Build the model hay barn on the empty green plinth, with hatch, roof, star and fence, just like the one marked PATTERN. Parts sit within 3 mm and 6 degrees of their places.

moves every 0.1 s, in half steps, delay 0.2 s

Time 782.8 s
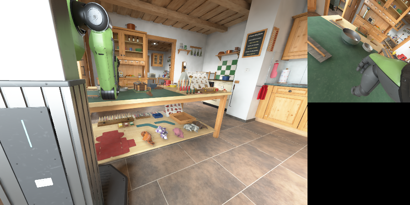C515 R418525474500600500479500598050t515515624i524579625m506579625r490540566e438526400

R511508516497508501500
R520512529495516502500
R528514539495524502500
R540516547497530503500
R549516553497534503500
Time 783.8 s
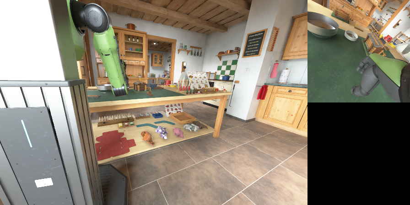C515 R436531493495600495521506597050t515515624i524579625m506579625r490540566e453521413

R572502545503536503500
R573498544504536502500
R575496543505536502500
R577494539507536503500
R578492535507536503500
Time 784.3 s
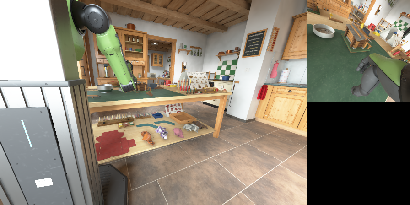C515 R451531504491600499550505587050t515515624i524579625m506579625r490540566e461516419

R579490533507536503500
R582488532507536503500
R584484529510536502500
R583484524510536502500
R583484520510534502500
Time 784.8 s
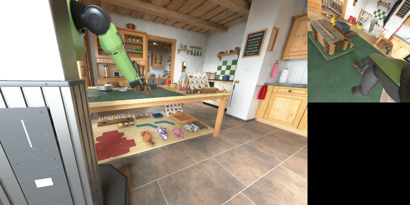C515 R472529514490599509575502566050t515515624i524579625m506579625r490540566e471509425

R581488519510534502500
R568506515510528502500
R550526507507518503500
R526532501504508502500
R510528498
